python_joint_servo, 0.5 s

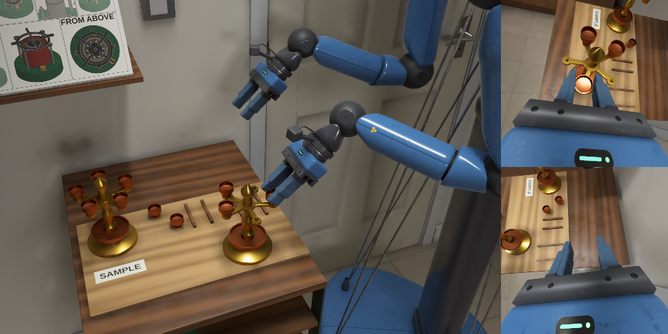R joints -11 -10 122 10 -68 160, 500 -100 209, 65 28 -70, 48 -87 10, 45. L joints -24 -24 126 -34 -70 -130, 410 195 170, 67 28 -69, 39 -92 0, 33. Torso joints 776. Base. Camera 391 1034 845, 6 -81 -59, -100 -8 0
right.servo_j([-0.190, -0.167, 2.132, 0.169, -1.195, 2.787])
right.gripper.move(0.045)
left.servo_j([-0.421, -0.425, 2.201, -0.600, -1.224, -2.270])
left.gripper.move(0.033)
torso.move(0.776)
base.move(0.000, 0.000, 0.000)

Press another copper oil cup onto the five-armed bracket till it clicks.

right.servo_j([-0.191, -0.157, 2.126, 0.168, -1.201, 2.789])
left.servo_j([-0.395, -0.413, 2.148, -0.574, -1.193, -2.280])
left.gripper.move(0.000)
torso.move(0.775)
